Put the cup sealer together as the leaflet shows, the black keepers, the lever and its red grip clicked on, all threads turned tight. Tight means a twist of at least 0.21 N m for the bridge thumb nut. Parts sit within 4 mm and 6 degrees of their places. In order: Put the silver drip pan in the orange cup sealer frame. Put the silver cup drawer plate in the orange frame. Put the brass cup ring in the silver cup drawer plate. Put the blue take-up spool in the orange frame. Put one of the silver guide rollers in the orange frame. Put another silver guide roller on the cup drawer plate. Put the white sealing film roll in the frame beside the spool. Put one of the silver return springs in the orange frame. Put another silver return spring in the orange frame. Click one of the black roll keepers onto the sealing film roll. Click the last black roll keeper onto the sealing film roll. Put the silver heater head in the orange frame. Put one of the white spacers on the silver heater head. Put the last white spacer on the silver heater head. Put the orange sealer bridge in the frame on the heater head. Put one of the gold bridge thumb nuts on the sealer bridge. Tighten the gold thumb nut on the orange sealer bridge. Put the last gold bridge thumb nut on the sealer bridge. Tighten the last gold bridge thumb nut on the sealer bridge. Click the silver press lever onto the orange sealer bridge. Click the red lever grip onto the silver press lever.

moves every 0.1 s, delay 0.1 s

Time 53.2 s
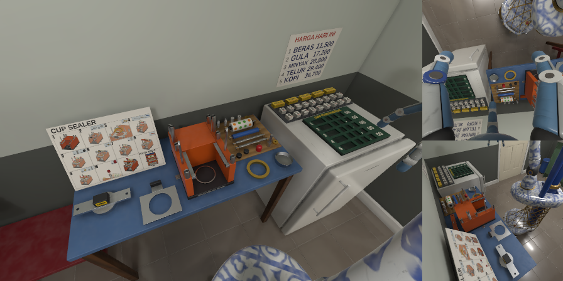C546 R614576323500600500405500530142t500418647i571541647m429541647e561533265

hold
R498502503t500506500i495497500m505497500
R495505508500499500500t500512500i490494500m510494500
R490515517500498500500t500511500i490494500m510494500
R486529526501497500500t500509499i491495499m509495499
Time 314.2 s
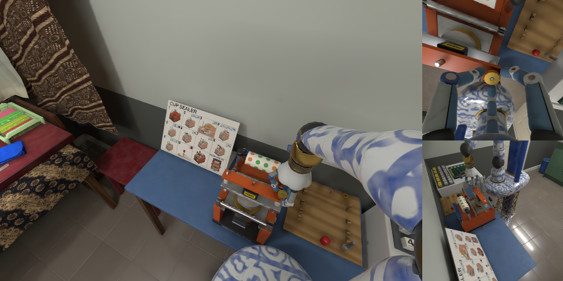C546 R558634325501600500584500446037t500474646i521513646m475513646e546530256

R500500500500443500500
R501500500500443500500i501500500
R501500500500443500500
R500500500500444500500
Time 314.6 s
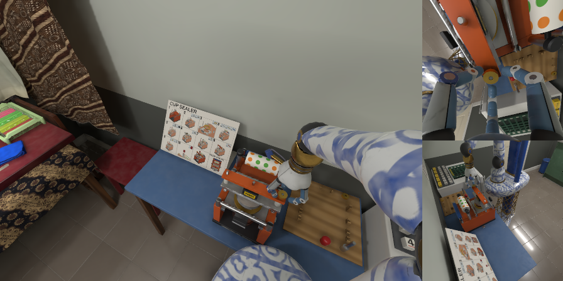C546 R558634325501600501596499529040t500472646i524514647m475514647e546530256

R500499500499444500500
R500499500499443500500
R500500500500443500500
R500500500500444500500
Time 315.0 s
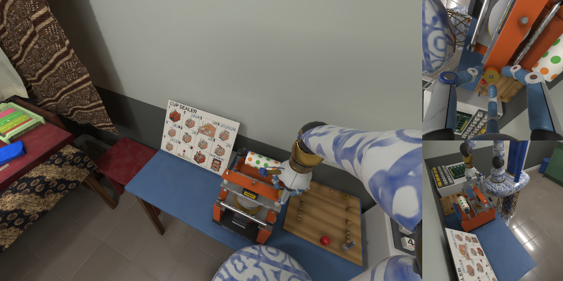C546 R558634325500600500540500592040t500472646i524514646m475514647e546531256

R500500500500444500500
R500500500500443500500
R500500500500443499500
R500500500500443499500
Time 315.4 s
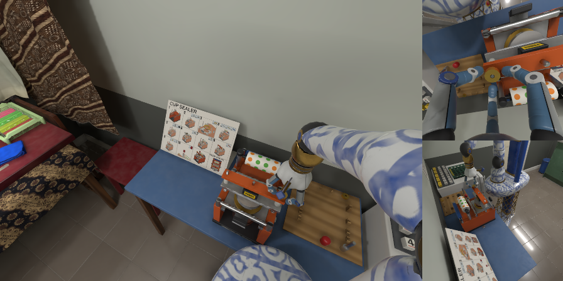C546 R558634325500600500457500590040t500472646i524514646m475514647e546531256

R500500500500443500500
R500499500500444500500
R500499500500444500500
R500500500500444500500
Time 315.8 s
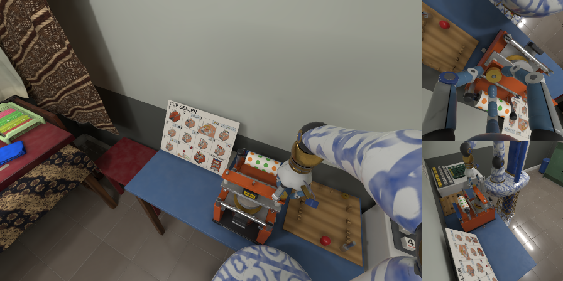C546 R558634325500600500404500527040t500472646i524514646m475514647e546530256

R500501500500443500500
R500502500500443499500
R500503500500448499500
R500502499500467500500
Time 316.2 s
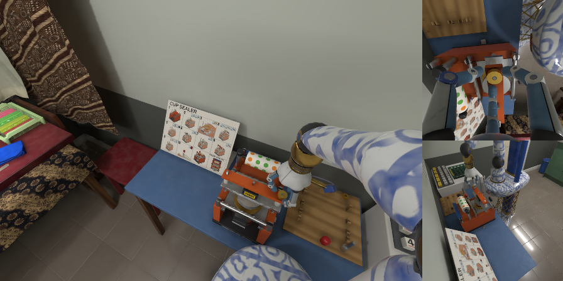C546 R558635325501600500417501445040t500472646i524514646m475514647e546531256

hold
hold
hold
R500500501500501500500t500502500i498499500m502499500
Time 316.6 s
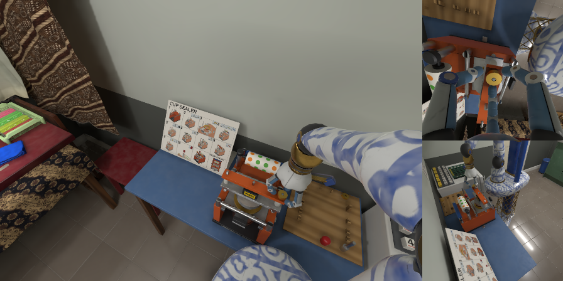C546 R558635325500600500429501430040t500472646i524514646m475514647e546531256

R501500501500502500500t500508500i493496500m507496500
R501501500500502500500t500512500i490494500m510494500
R500500500500506500500t500509500i493496500m508496500
R500500500500525500500t500502498i494496496m507497496
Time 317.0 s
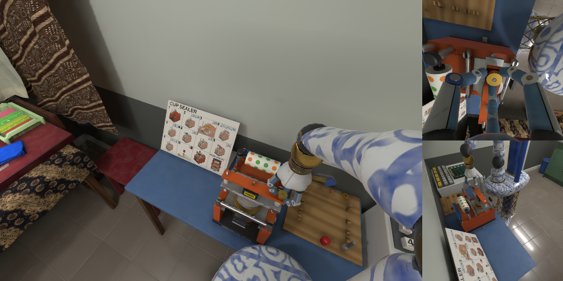C546 R558636325500600500427501431028t500480647i520511647m480511647e546531257

R500501501500545500500t500508494i482491489m517490489
R500500501500554500500t500517488i471486480m527484480
R500499501500556500500t500518489i470487480m527484481
R500499501500556500500
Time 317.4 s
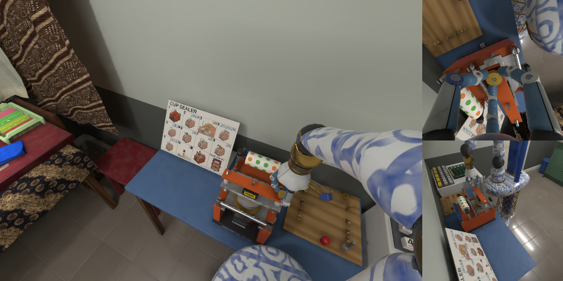C546 R558636325501600500400501492022t500484644i520507645m483510645e546531257

R500499501501556500500i469489481m525485482
R500499502501556500500i469490481
R500498502500556500500m525485483
R500498503500556500500
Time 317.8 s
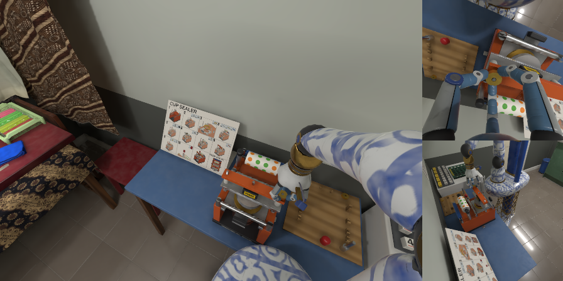C546 R558636325501600500421500561022t500483644i520507645m483509645e546531257

R500499503501556500500
R501499503501556500500i469492481
R501498503501556500500
R501498503501557500500
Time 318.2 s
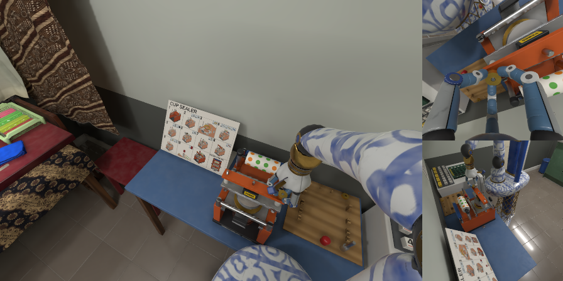C546 R558636325501600500503500600022t500482644i519507645m482508645e546531257

R502499503501557500500
R503499503501556500500i472491483
R503498503501556500500
R503498503501556500500
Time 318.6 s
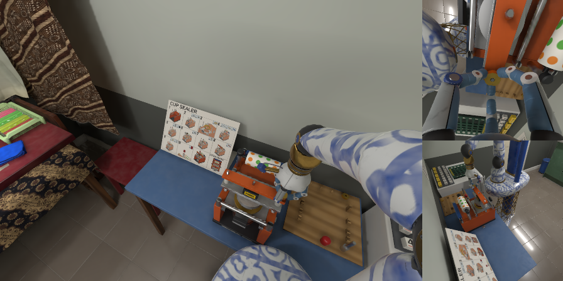C546 R558636325501600500577500564022t500481644i517507645m481507645e547531257

R503498502501556500500
R503498502501556500500
R503498502500557500500t500520489i474491484m528489483
R502498501500556500500
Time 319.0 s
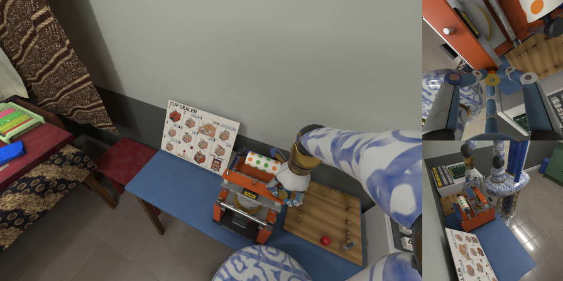C546 R558636325500600500599500484022t500481644i516508644m480507645e547531257

R502498501501554499500
R503498501501545499500
R503498502501532500500m527485482
R503498502500518500500i471494484m526483482
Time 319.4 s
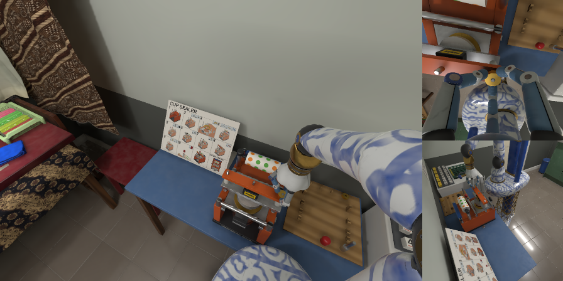C546 R558636325501600500568500427022t500482644i518505645m482511645e547531257

R503498501t500518490i470496483m526481481
hold
Ri469497483
hold
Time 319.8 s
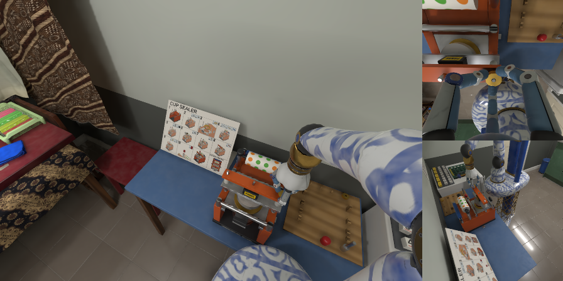C546 R558636325500600500556500417022t500483644i519504645m482510645e547531257

Ri469498483m526482481
R503498500501503500500
R503498500501512500500
R504498500500522500500
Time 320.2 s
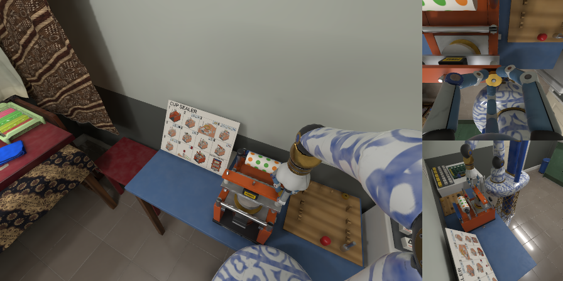C546 R557636325500600500553500415021t500484644i518505645m481508645e547531257

R503498500500525499500t500516491i469498482
R503498500500523499500
R503498499500515500500i468498482m528484480
hold
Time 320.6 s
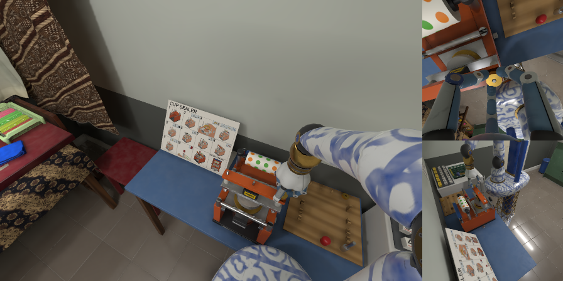C546 R558636326501600500523500403021t500484643i518506645m481508645e547531257

hold
R503498499500512500500
R503498499500520500500
R503498499500515499500
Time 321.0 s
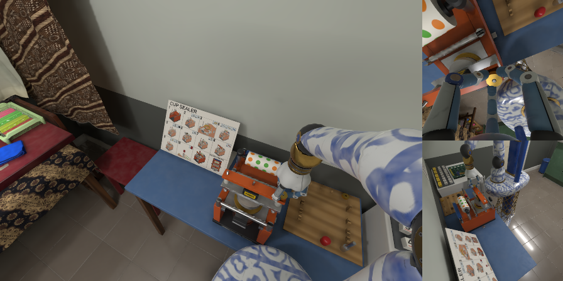C546 R558636325500600500511500401022t500484644i518506645m481510645e547531257

Rt500515492i468500482
R501499500500502500500i471498483m527480480
hold
hold
